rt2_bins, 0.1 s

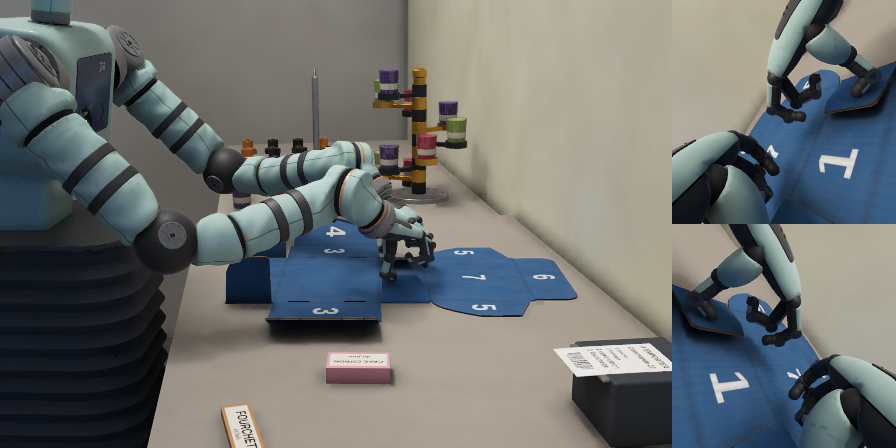R 628 -46 23, 15 9 -98, 84 51 18, 34, tips 13 7 91, 13 70 91, 5 37 63. L 627 48 23, 15 -9 -98, -84 51 -17, 33, tips 13 -8 91, 13 -70 91, 5 -37 63. Base. Camera 561 -1439 464, -4 97 -25, 100 4 -2

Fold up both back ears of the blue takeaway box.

0 128 118 138 128 128 128 150 128 128 128 128 128 128 128 128 128 128 138 138 128 128 128 154 128 128 128 128 128 128 128 128 128 128 128 128
